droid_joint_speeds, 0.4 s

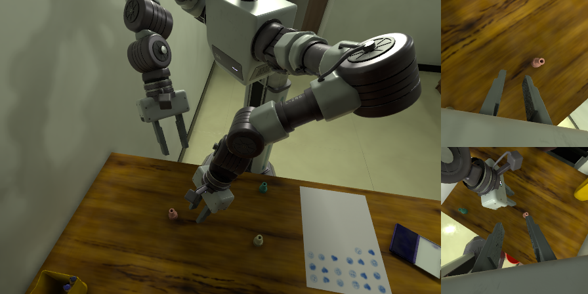R joints 125 -11 -113 86 -29 19 -67, 478 262 226, 13 54 -83, 99 -2 14, 42. L joints -40 122 16 122 -34 -12 135, 497 370 72, 45 -6 -89, -8 -100 3, 32. Torso joints 674. Camera 606 622 671, -39 -52 -76, -81 58 2

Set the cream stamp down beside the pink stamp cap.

[0.00, 0.00, 0.00, 0.00, 0.00, 0.00, 0.00, 0.59, 0.65, -0.35, -0.48, 0.11, -0.53, -0.06, 0.56, 0.69, 0.000]
